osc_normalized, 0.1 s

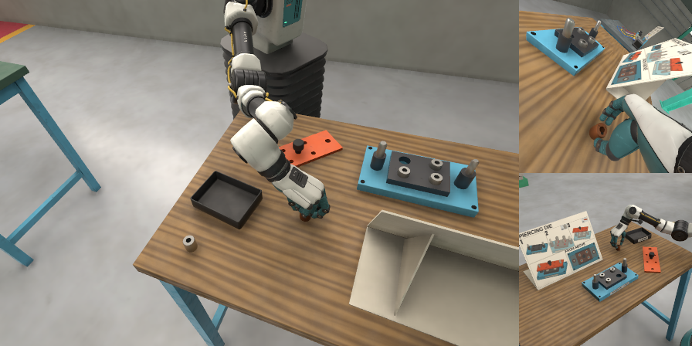R 648 -471 37, 4 2 -100, 87 50 4, 32, tips 16 22 124, 23 69 125, 7 68 125, -10 42 57, -22 41 52. Base. Camera 938 -792 637, -56 38 -74, 63 78 -7

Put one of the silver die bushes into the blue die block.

[-0.009, -0.017, 0.077, 0.002, 0.003, -0.014, 0.13, 0.000, 0.012, 0.000, 0.000, 0.000, 0.000, 0.000, -0.007, 0.000, 0.000, 0.000, 0.000, 0.000, 0.000, 0.000, 0.000, 0.000, 0.000]
